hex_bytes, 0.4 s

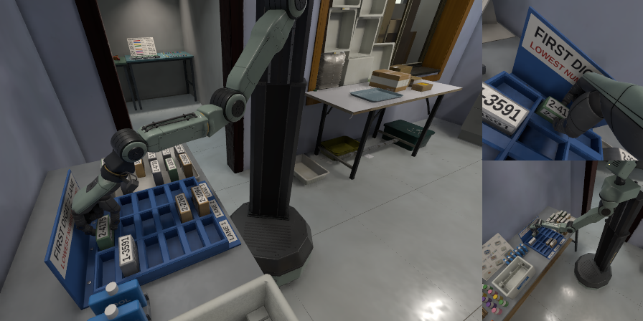R -397 514 453, -2 100 0, -90 -2 -43, 16, tips 20 32 148, 21 79 150, 8 54 76, -13 51 67. Base. Camera 587, 0 54 84, 100 1 0

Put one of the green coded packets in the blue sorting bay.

800800800800800800CFA7ED72A8277E98CD828800800800800800800800800800
